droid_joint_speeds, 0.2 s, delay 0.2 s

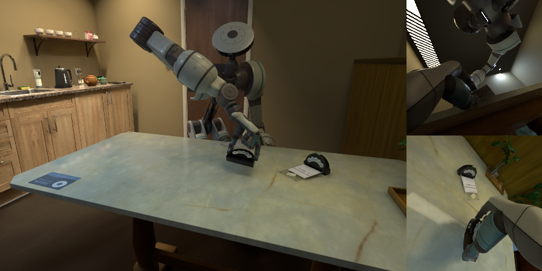R joints -8 133 27 121 66 -31 38, 706 -249 80, 9 -26 -96, 77 63 -10, 66, tips 21 -2 155, 21 114 156, 9 56 78. L joints 9 24 -17 123 147 -58 -119, 366 -14 3, 27 -96 -1, 0 1 -100, 0, tips 22 -48 153, 31 -67 155, 6 -68 154. Torso joints 273. Camera 1542 -823 447, -87 40 -28, 42 91 0

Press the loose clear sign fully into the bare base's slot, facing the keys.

[-0.16, -0.01, 0.06, 0.15, -0.86, -0.71, 0.48, 0.57, 0.000, 0.000, 0.000, 0.000, 0.000, 0.000, 0.000, 0.000, 0.000, -0.03, -0.09, 0.08, 0.07, -0.13, -0.01, 0.15, 1.00, 0.000, 0.000, 0.000, 0.000, 0.000, 0.000, 0.000, 0.000, 0.000, -0.003]
